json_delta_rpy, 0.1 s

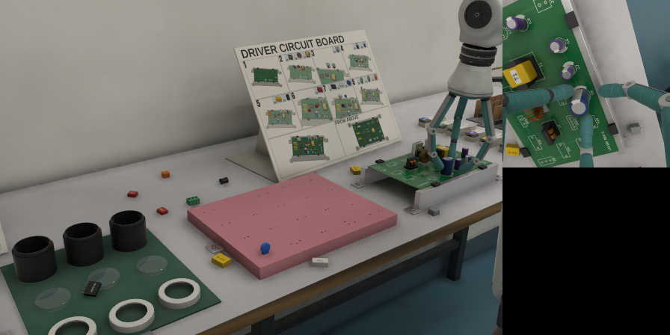R 186 -609 63, 8 -3 -100, -23 97 -5, 33, tips 0 -23 199, 20 12 199, -20 12 200. Base. Camera 47 425 457, 46 -80 -38, -87 -50 0

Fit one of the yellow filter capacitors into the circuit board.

{"arm": {"position": {"x": 0.4, "y": -0.3, "z": 7.9}, "rotation": {"roll": 0.0, "pitch": 0.0, "yaw": 0.2}}}
